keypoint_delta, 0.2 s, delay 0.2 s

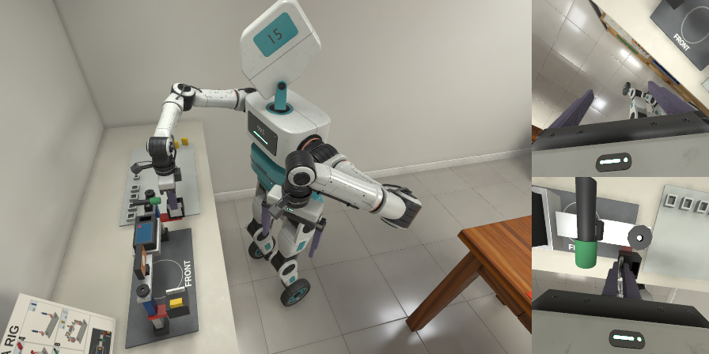R -303 775 697, -1 100 0, -25 -1 97, 10. L 89 640 456, 0 100 0, -88 0 48, 128. Base. Camera 989, 3 67 74, 100 -4 0

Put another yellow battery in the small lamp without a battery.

R500494501501499492497499507 L500500500 B500500500
